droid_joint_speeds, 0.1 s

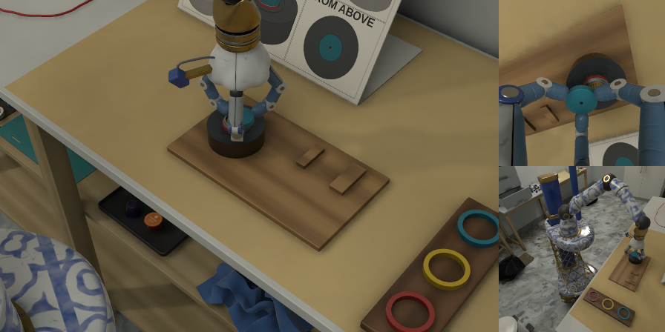R joints 113 -56 120 93 53 64 -68, 500 246 65, 0 0 -100, 49 87 0, 35, tips 0 -26 132, 22 12 132, -22 13 132. Torso joints 508. Base. Camera 193 -510 840, 26 63 -73, 91 -41 -2

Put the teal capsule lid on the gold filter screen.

[-0.04, -0.06, 0.02, -0.14, 0.00, 0.05, 0.15, 0.86, 0.000, 0.000, 0.000, 0.000, 0.000, 0.000, 0.000, 0.000, 0.000, 0.000, 0.000, 0.000, 0.00]
